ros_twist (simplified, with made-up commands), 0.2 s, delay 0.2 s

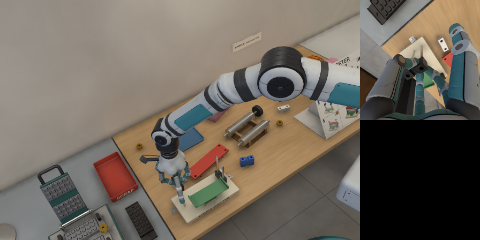R 648 333 919, -1 1 -100, -24 -97 -1, 17, tips 0 -17 146, 89 -29 145, 10 13 146, -10 13 146, -88 -29 145. Base. Camera 85 706 1846, 57 -45 -69, -71 -70 -13

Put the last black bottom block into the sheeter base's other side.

twist: {linear: {x: 0.001, y: 0.000, z: -0.099}, angular: {x: 0.00, y: 0.00, z: 0.00}}
gripper: {position: 0.003}
thumb: {thumb_x: 0.000, thumb_y: 0.000, thumb_z: 0.000}
index: {index_x: 0.000, index_y: 0.000, index_z: 0.000}
middle: {middle_x: 0.000, middle_y: 0.000, middle_z: 0.000}
ring: {ring_x: 0.000, ring_y: 0.000, ring_z: 0.000}
little: {little_x: 0.000, little_y: 0.000, little_z: 0.000}
cmd_vel: {linear: {x: 0.000, y: 0.000}, angular: {z: 0.00}}
